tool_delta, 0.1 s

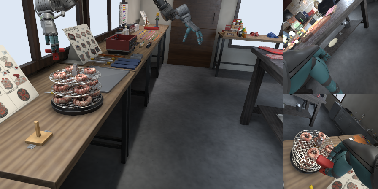R -421 254 1051, 0 100 1, 42 1 -91, 21, tips 15 28 124, 24 64 125, 6 64 126, -10 43 55. L 368 266 1522, 0 100 0, -86 0 52, 96, tips 15 12 123, 21 -106 124, 4 -106 125, -13 -107 122. Base. Camera 1368, 2 42 91, 100 -5 0

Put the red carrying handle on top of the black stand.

R511528482500500481485t502517495i498490497m500491497r500499501 L500500500 B500500500
